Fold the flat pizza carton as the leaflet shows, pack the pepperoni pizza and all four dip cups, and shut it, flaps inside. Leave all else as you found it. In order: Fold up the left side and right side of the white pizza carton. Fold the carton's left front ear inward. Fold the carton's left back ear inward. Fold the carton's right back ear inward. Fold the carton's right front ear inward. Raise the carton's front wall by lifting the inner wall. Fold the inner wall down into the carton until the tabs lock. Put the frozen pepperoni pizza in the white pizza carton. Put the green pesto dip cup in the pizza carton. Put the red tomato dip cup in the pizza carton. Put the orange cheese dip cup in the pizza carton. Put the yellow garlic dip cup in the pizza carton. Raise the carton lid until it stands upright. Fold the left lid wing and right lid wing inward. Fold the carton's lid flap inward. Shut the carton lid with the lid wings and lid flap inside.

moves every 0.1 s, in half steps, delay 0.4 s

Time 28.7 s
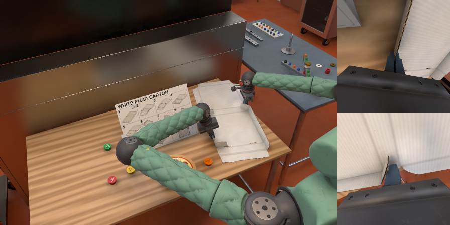C541 R602800595500600500488500599000e706724523 L546799532531595504594469511002e449715436

R531488456
R539478473
R540480483
R527484491
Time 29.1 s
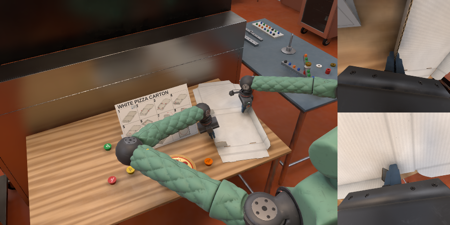C541 R599800583500600500488500599000e708721523 L546799532531595504594469511002e449716436

hold
R503498499
hold
hold
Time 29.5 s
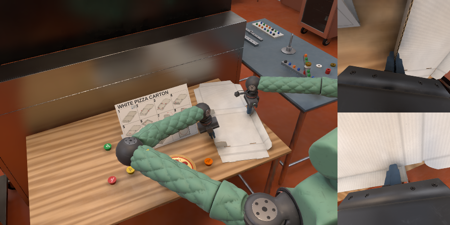C541 R607796578500600500488500599000e718720520 L547799532531595503594469510002e449716436

hold
hold
R502498494
R495498471
R489492447e497496501
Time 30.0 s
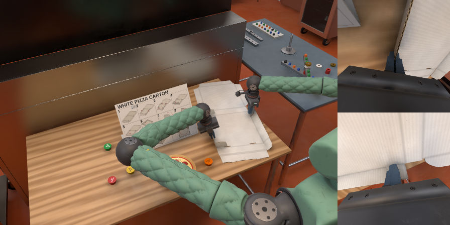C541 R607796578500600500488500599000e718720520 L546799532531595503594469510002e449716436

R486466441
R489438450
R504432446
R520444432
R539470411e552488482
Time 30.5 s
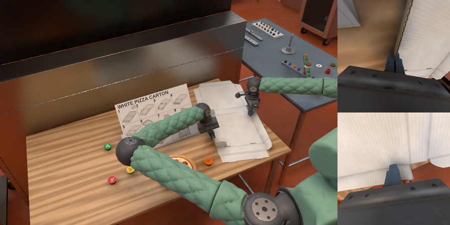C541 R605796572500600500488500599000e720718520 L546799532531595504594469510002e449716436

R547488395e556494479
R551500385e564502475
R551502381e562504474
R553504382e561506473
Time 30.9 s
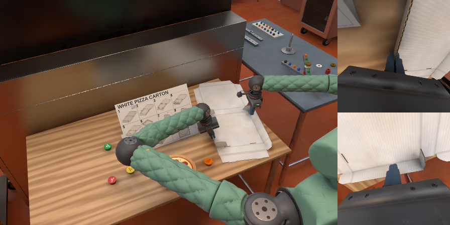C541 R606784561500600500488500599000e725713518 L546799532531595504594469510002e449716436

R551498385e555506474
R552502384e554510473
R549502389e551508473
R530502429e529508485
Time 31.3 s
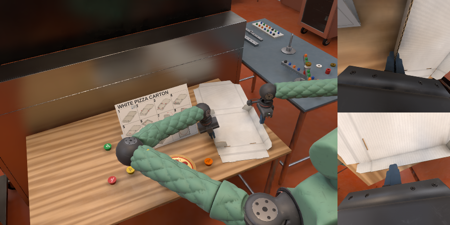C541 R617784536500600501488499599000e742711511 L546799532531595504594469511002e449716436

Re504504498
hold
R500498500
R501504498
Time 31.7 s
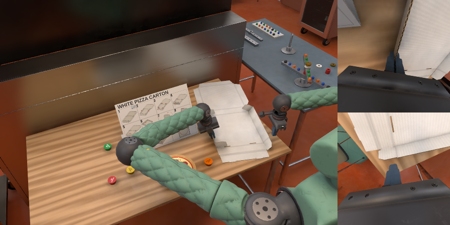C541 R627784513500600500488499599000e752712505 L546799532531595504594469511002e449716437

R501538496
R497570493
R489576491500502500500
R481554492
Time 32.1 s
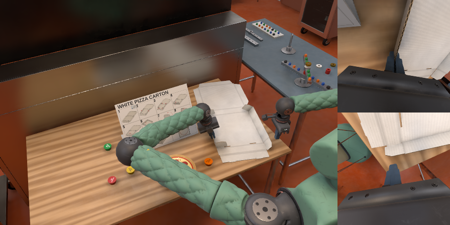C541 R627784512500600500488500599000e752712505 L546799532531595504594469511002e449716437

R471528493e463514521
R464510493
R457504496
R453510498
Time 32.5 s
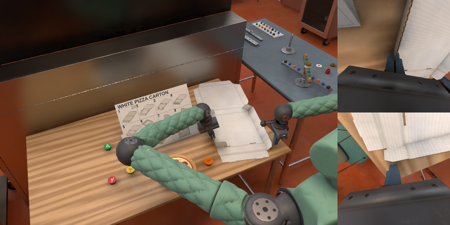C541 R626796511500600500489500599000e750718507 L546799532531595504594469511002e449716437

R453514506
R454514515
R457516529
R462516540
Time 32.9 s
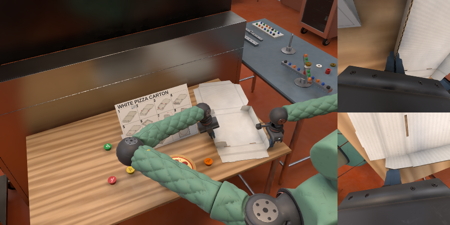C541 R620798510500600500489500599000e744719510 L546799532530595504595470511002e450716437

R474516547e464510515
R482514557e476506511
R495512556
R506506549
